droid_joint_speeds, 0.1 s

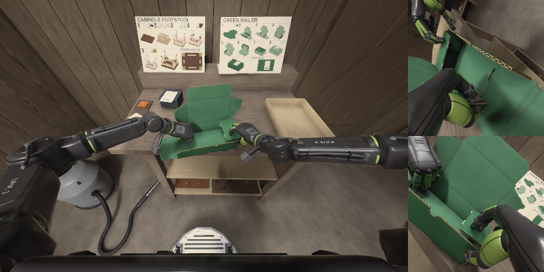R joints 92 55 -121 121 -4 -39 98, 500 -144 933, 40 18 -90, 81 39 44, 41, tips 15 20 124, 24 73 125, 6 78 125, -10 41 66, -22 39 60. L joints 68 40 -84 91 84 -39 -55, 541 84 879, 44 -1 -90, 4 100 1, 0, tips 13 -33 124, 22 -43 123, 5 -46 122, -10 -44 56, -22 -42 51. Torso joints 442. Base. Head 0 49. Camera 98 -2 1408, 66 0 -75, 0 -100 0

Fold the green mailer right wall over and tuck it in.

[0.08, -0.10, -0.08, -0.02, 0.05, -0.06, -0.20, 0.63, 0.000, -0.020, -0.001, 0.000, -0.013, 0.000, 0.000, -0.009, -0.001, 0.000, 0.000, 0.000, 0.000, 0.000, 0.000, 0.00, 0.00, 0.00, 0.00, 0.00, 0.00, 0.00, 1.00, 0.000, 0.000, 0.000, 0.000, 0.000, 0.000, 0.000, 0.000, 0.000, 0.000, 0.000, 0.000, 0.000, 0.000, 0.000, 0.000, 0.000, 0.000, 0.00, 0.00, 0.00]
